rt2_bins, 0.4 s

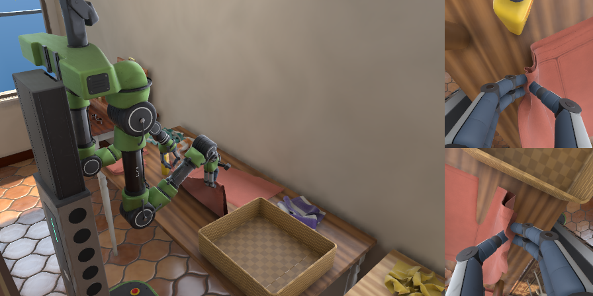R 426 -193 1012, 0 0 -100, -88 -47 0, 0, tips 0 -21 143, 12 -4 143, -12 -5 143. L 457 197 912, -1 0 -100, 88 -47 -1, 1, tips 0 23 144, 12 5 144, -12 5 144. Base. Camera -403 -1216 1920, 57 66 -48, 76 -65 1

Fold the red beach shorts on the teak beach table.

0 159 128 138 128 128 128 255 128 128 128 128 128 128 128 128 128 141 128 132 128 128 128 255 128 128 128 128 128 128 128 128 128 128 128 128
